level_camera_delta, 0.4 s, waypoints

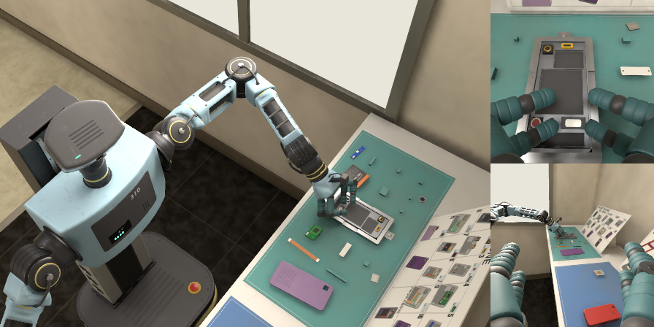R -305 1001 212, 79 7 61, 61 -10 -78, 112, tips 19 -66 131, 19 66 131, -19 66 131, -19 -66 131. L 249 1262 712, 59 68 -44, -60 1 -80, 28, tips 19 22 109, 19 -22 109, -19 -21 109, -19 21 108. Base. Camera 1290, -2 82 57, 100 3 0

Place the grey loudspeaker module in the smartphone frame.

R500500500 L492483492499501499508t500505502i500496502m500495502r500508504 B500500500
